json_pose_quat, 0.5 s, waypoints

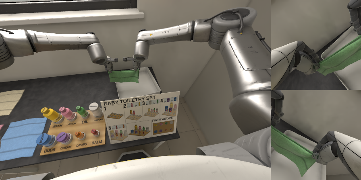R 695 -92 208, 0 0 -100, 100 -4 0, 0, tips 18 48 132, 21 65 136, 5 61 135, -11 57 132. L 703 93 207, 0 0 -100, -100 5 0, 1, tips 18 -48 132, 26 -64 136, 7 -64 136, -12 -57 131. Base. Head -8 52. Camera 132 -10 694, 61 -8 -79, -14 -99 0
{"right": {"position": [0.695, -0.092, 0.208], "rotation": [0.003, -0.721, -0.693, 0.000], "gripper": 0.000, "thumb": [0.018, 0.048, 0.132], "index": [0.021, 0.065, 0.136], "middle": [0.005, 0.061, 0.135], "ring": [-0.011, 0.057, 0.132]}, "left": {"position": [0.703, 0.093, 0.207], "rotation": [0.000, 0.691, -0.723, 0.001], "gripper": 0.001, "thumb": [0.018, -0.048, 0.132], "index": [0.026, -0.064, 0.136], "middle": [0.007, -0.064, 0.136], "ring": [-0.012, -0.057, 0.131]}, "base": [0.000, 0.000, 0.000], "head": [-0.138, 0.908]}

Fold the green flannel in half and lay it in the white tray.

{"right": {"position": [0.686, -0.116, 0.198], "rotation": [0.001, -0.722, -0.692, 0.001], "thumb": [0.021, 0.075, 0.117], "index": [0.021, 0.042, 0.126], "middle": [0.006, 0.053, 0.130]}, "left": {"position": [0.684, 0.070, 0.197], "rotation": [0.002, 0.688, -0.726, -0.002], "gripper": 0.000, "thumb": [0.021, -0.074, 0.118], "index": [0.022, -0.043, 0.127], "middle": [0.006, -0.052, 0.131]}, "base": [0.000, -0.001, 0.000]}
